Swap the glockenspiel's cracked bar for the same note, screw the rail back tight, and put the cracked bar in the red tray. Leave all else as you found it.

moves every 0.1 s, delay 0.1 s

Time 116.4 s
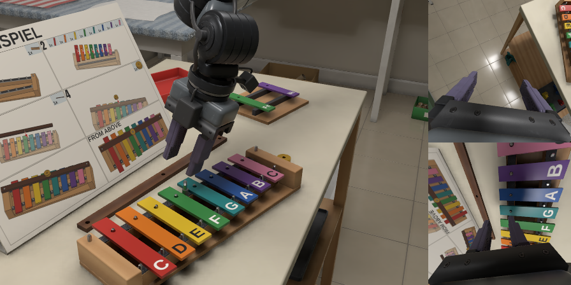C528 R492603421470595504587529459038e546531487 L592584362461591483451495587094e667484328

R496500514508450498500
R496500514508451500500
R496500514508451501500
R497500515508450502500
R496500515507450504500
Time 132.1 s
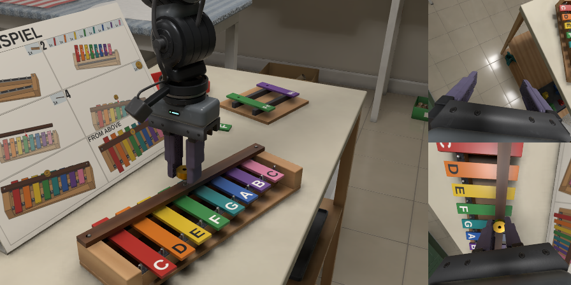C528 R494606414500600500413500549024e537508466 L592584362461591483451495587094e667484328

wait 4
R500502500
R500505501500501500500
R501505500500504500500
R501503500500508500500
R500502500500515500500
R500502500500521500500
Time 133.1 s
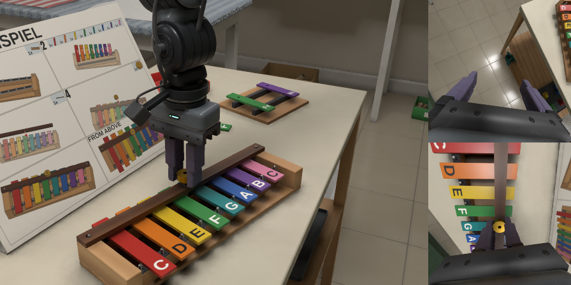C528 R494607414500600500418500557024e538509465 L592584362461591483451495587094e667484328

R500501500500521501500
R500501500500518501500
R500501500500512500500
R500502500500506500500
hold
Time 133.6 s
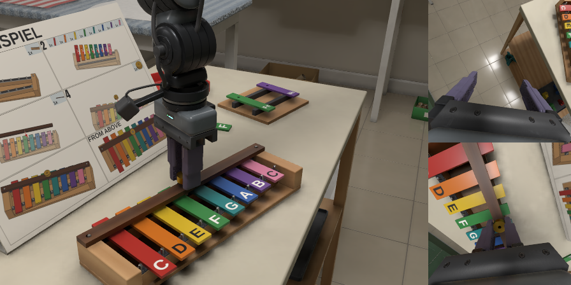C528 R494608415500600500439500579024e538510465 L592584362461591483451495587094e667484328

hold
hold
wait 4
R500502500500508500500
R500503500500518500500
R500503500500533501500
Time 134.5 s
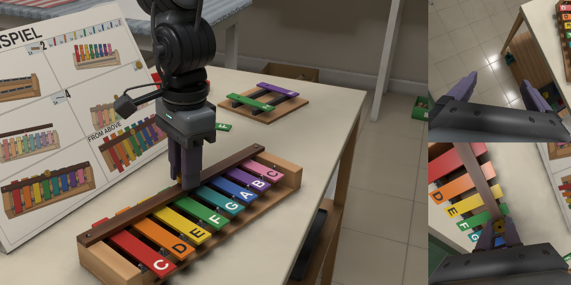C528 R494608415500600500451500587024e539510465 L592584362461591483451495587094e667484328

R500503500500547501500
R500503500500553500500
R500503500499554500500
R500503500500554501500
R500503500500554501500
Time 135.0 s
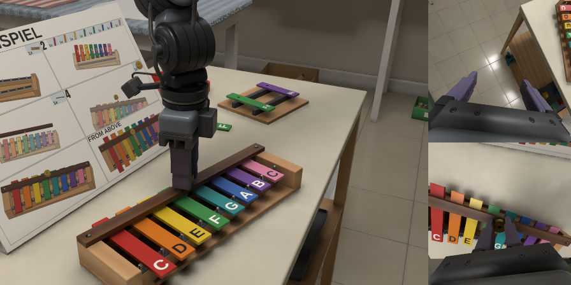C528 R494608415500600501543499590024e540513466 L592584362461591483451495587094e667484328

R500503500499554501500
R500503500499554500500
R500503500499554500500
R500503500500555500500
R500503500499555500500
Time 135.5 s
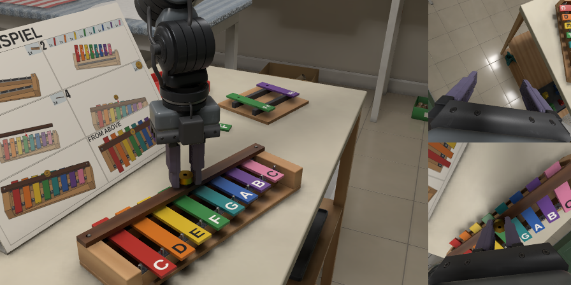C528 R494608415500600501600500510024e541516467 L592584362461591483451495587094e667484328

R500502500499554501500
R500502500500554501500
R500502500500554501500
R500502500500554501500
R500502500500554501500
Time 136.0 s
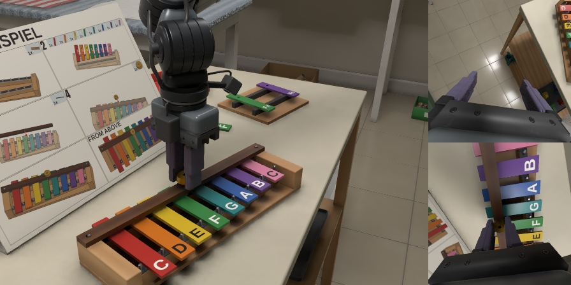C528 R494608415500600500560500420024e543521469 L592584362461591483451495587094e667484328

R500502500499554501500
R500502500499555501500
R500502500500555500500
R500502499500554500500
R500502499499554501500
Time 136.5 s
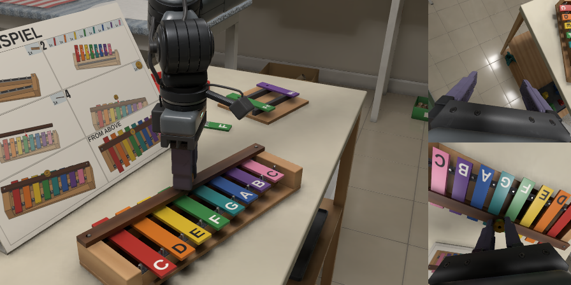C528 R494608415500600501463501407024e547527470 L592584362461591483451495587094e667484328

R500502499499554501500
R499502499499554501500
R499502498499554501500e525523499
R499502499499554501500e533528498
R500502499499555501500e533525497
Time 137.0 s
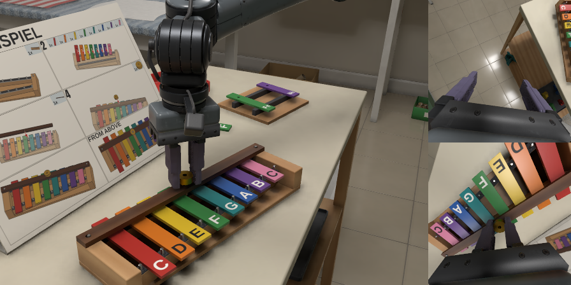C528 R494608415500600501402500482024e558537470 L592584363461591483451495587094e667484328

R500502499499555501500e527518494
R500501499499554501500
R500501499499554501500e514504488
R500501499499554501500e510498482
R500501499499557501500e504491476
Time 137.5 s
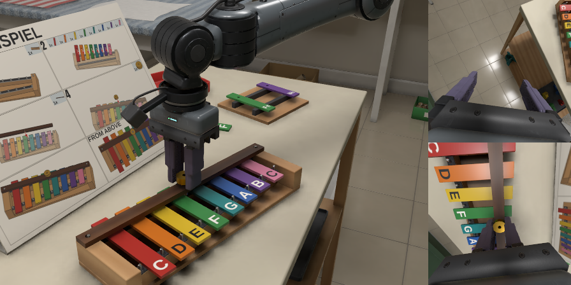C528 R494608415500600501433500575024e568541464 L592584362461591483451495587094e667484328

R500501499499552501510e500485474
R500501499499531500500
R500501499499511500500
hold
hold
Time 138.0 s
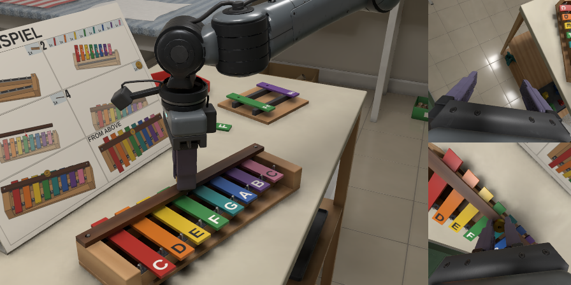C528 R494609415500600500477500597034e567537457 L592584362461591483451495587094e667484328

hold
R500500500500498500500
R500499500500492500500e500500499
R500497500500483500500
R500497500500468500500
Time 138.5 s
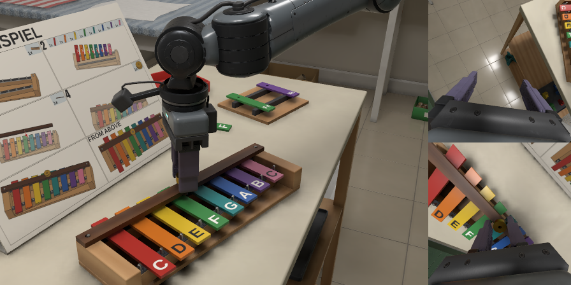C528 R494608414500600500465500594034e567538457 L592584362461591483451495587094e667484328

R500499501500454500500
R500501501500448500500
R500500500500447500500
R500500499500447500500
R500500500500447500500
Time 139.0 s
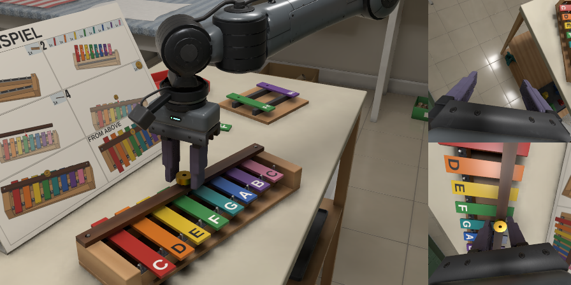C528 R494608414500600500406500535034e568541462 L592584362461591483451495587094e667484328

R500500501500447500500
R500501501500447500500
R499500500499447500500
R499500500500447499500
R500500500500447499500
